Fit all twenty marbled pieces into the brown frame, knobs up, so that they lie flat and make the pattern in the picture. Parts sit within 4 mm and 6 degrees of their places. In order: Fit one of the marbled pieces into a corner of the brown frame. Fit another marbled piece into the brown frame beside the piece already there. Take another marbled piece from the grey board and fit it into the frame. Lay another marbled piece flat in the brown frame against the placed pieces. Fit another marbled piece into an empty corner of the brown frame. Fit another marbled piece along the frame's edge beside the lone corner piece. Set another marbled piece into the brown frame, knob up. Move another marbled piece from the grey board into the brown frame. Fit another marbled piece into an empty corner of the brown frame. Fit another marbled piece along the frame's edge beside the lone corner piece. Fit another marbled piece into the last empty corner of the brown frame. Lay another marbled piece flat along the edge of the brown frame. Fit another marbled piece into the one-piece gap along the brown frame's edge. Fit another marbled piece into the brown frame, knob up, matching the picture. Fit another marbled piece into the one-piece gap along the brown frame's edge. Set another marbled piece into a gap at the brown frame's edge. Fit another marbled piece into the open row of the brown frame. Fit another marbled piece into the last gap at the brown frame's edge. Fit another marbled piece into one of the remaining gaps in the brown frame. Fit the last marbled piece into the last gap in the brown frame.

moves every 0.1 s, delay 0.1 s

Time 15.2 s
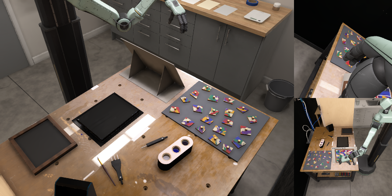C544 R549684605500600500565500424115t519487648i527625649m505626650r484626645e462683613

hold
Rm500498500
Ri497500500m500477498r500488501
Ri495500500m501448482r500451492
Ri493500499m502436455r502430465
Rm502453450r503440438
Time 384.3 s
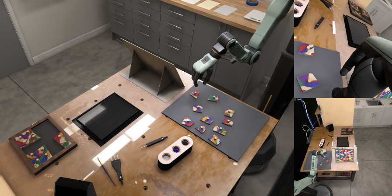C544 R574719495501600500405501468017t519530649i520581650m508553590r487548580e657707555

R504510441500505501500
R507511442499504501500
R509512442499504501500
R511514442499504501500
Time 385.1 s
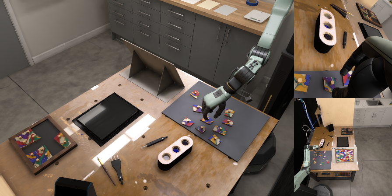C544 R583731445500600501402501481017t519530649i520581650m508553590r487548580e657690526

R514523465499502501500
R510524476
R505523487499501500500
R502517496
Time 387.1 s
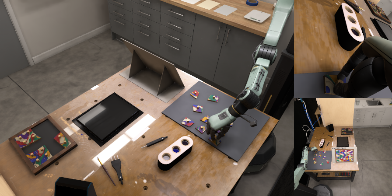C544 R587750434500600500401500484002t520539649i522567651m508553589r487548579e658682518

R500495500
R500488500r500500498
R500481500
R501477501
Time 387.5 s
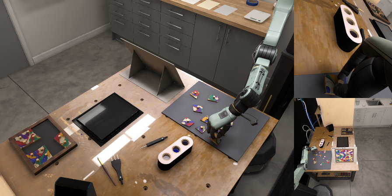C544 R587745434500600500401500484002t520539648i522567650m508553587r487549577e658683518

R500484500
R500495500
R500500500500500500500
hold
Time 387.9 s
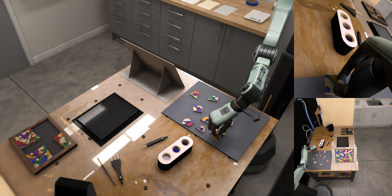C544 R587741434500600500401500484002t520539648i522567650m508553587r487549577e658683518

hold
hold
R500499500
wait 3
R498494506500499500500
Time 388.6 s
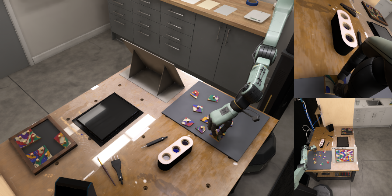C544 R587741434500600500401500484002t520539648i522567650m508553587r487549577e658683518

R496489514500497500500
R493488524500496500500
R491489534500495500500
R489490542500493500500
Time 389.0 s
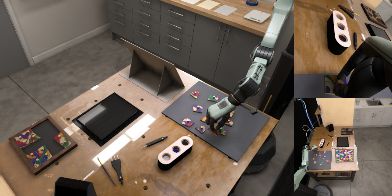C544 R584736444500600500403499478002t520539648i522567650m508553587r487549577e659692527

R488490547500492500500
R488490552500492499500
R488489556501491499500
R489489558501491500500
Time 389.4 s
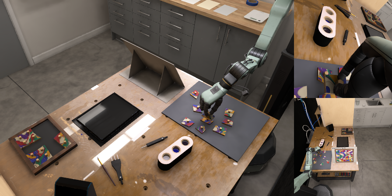C544 R579731466499600500406499465002t520539648i522567650m508553587r487549577e659703543

R490489558500491499500
R490488558500491499500
R490488558501491500500
R489489558501491499500
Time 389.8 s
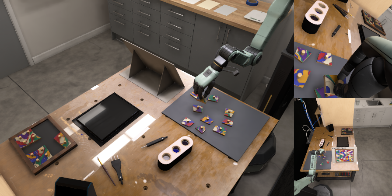C544 R575726492499600499412499452002t520539648i522567650m508553587r487549577e659710558

R488488559501491499500
R487489558501491499500
R485491558501490499500
R480492557500490500500
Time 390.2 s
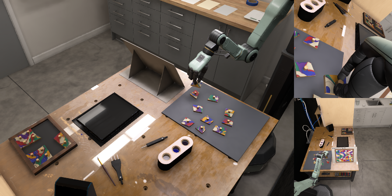C544 R569721518499600500420499440002t520539648i522567650m508553587r487549577e656711570

R476494555500490500500
R473498553501489499500
R470501552501489499500
R466504549500490500500
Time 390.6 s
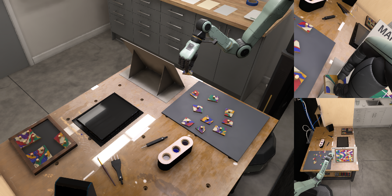C544 R558720542500600500432500427002t520539648i522567650m508553587r487549577e647708580

R463507546500491500500
R468507538501493500500
R476506528501495500500
R486504515
